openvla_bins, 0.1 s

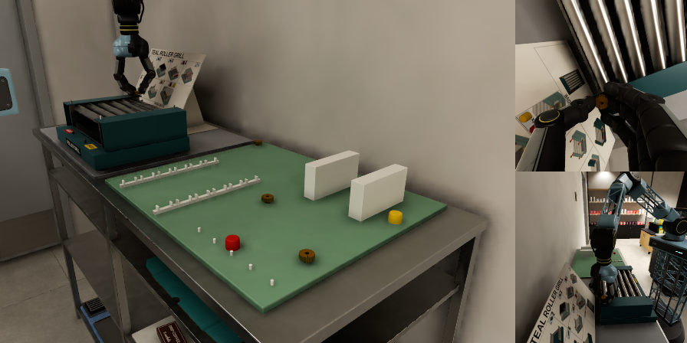R -420 -288 1372, 0 93 36, -97 8 -21, 19, tips 0 -21 175, 30 13 176, 0 21 178, -30 11 176. Base. Camera 384, 0 -93 -36

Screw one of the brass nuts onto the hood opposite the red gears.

128 128 128 128 162 141 7 128 128 128 128 128 128 128 128 128 128 128 128 128 128 128
